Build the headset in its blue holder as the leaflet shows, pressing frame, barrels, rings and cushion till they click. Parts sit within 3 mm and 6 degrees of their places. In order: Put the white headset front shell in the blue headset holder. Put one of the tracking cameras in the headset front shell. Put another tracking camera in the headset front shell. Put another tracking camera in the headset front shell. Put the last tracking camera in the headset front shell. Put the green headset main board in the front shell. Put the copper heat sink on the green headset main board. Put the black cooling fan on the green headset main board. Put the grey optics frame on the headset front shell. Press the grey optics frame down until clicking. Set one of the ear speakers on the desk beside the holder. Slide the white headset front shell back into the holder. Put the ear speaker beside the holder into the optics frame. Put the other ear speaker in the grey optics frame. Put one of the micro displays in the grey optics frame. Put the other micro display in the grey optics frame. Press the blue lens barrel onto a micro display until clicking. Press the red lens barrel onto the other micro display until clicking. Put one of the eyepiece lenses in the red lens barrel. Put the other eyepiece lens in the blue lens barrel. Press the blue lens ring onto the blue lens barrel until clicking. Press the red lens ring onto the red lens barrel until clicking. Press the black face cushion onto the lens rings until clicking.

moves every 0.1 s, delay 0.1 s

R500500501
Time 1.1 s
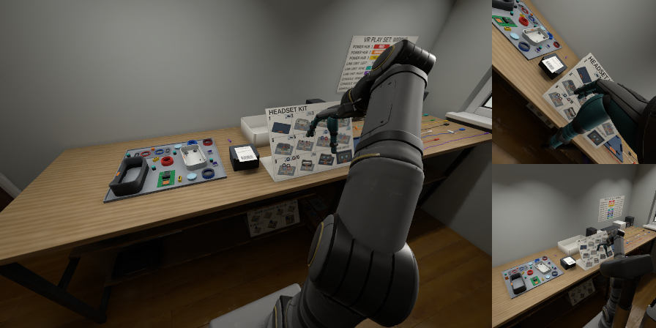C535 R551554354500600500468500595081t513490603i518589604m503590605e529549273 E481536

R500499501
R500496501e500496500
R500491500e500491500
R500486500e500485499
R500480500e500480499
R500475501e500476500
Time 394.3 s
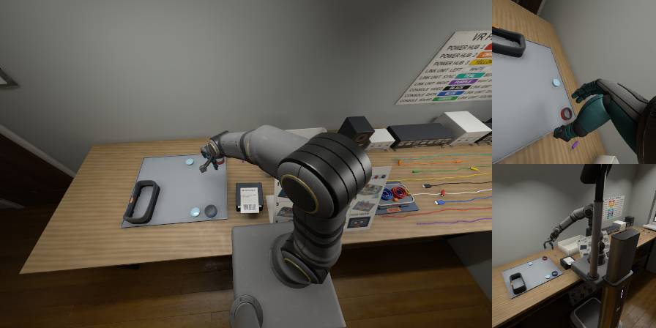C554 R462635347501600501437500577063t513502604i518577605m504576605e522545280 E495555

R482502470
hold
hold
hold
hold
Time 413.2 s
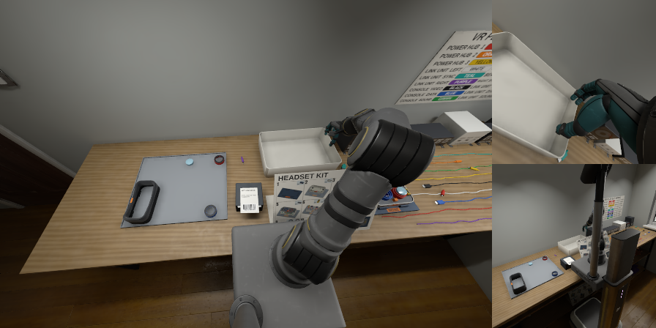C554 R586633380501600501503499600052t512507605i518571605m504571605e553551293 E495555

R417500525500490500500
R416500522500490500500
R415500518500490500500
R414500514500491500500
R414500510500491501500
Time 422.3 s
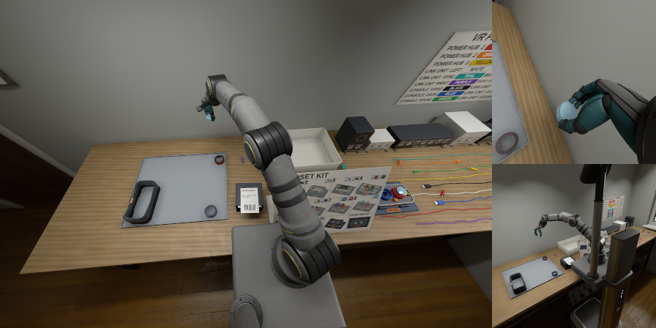C554 R463622404500600500448500585033t512515605i518561605m503561605e510568312 E495555

R583499534500505499500
R584500527500505500500
R586500520500505500500
R587499511500505500500
R588499505500505500500
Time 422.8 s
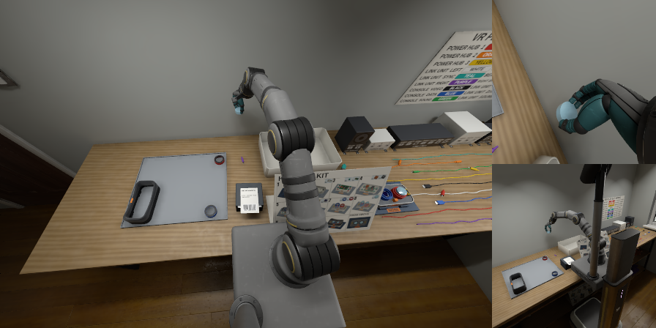C554 R495622415500600500454500589033t512515605i518561605m503561605e523568317 E495555

R589499501500505500500
R589499499500505500500
R589500499500504499500
R588500498500504500500
R588499497500505500500
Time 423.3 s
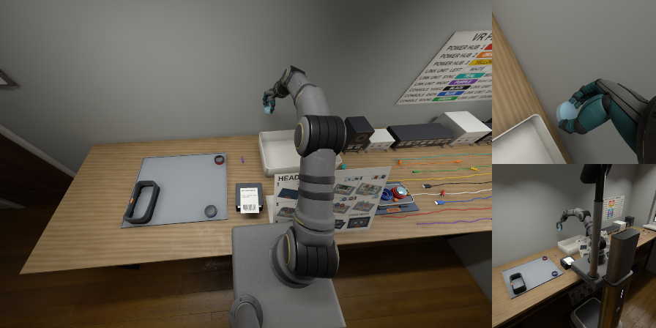C554 R529622416500600500459500591033t512515605i518561605m503561605e537565315 E495555

R588499495500505500500
R587499489500505500500
R586500481500505500500
R584500473500505500500
R582500466500505499500
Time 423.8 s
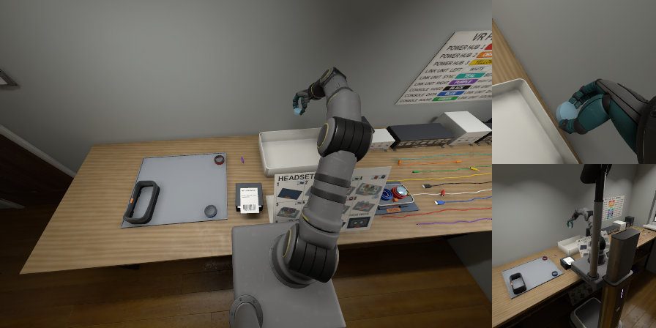C554 R562622412500600500465500594033t512515605i518561605m503561605e551566314 E495555

R580500462500505500500
R578500460500505500500
R578499460500505500500
R578499459499505500500
R577500458499505500500
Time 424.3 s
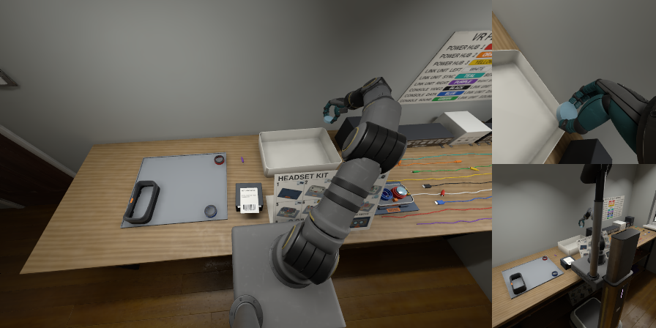C554 R593622397500600501472499596033t512515605i518561605m503561605e562564307 E495555

R576500456500505500500
R571502450500505500500
R566502444500505500500
R561503437500506499500e519498477
R556504433499506499500e516497475
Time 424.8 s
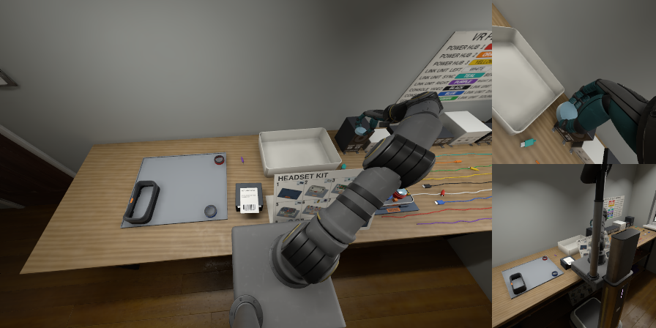C554 R621622378500600500478500598033t512515605i518561605m503561605e573567300 E495555

R554503431500506500500e515498475
R552503430500505500500
R552504429500505500500
R551507431499505500500
R548518435499505500500
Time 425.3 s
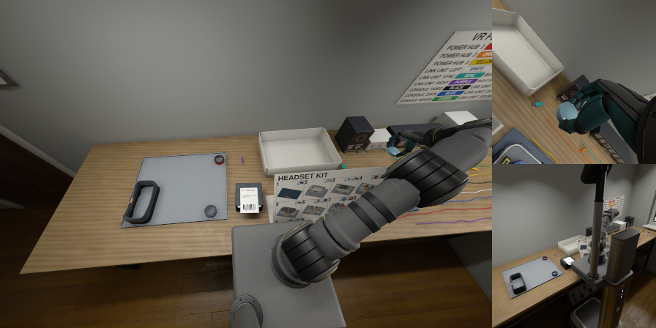C554 R642623351500600501486499599033t512515605i518561605m503561605e579567290 E495555

R542529443499504500500
R529526460500503500500
R516517477
hold
hold
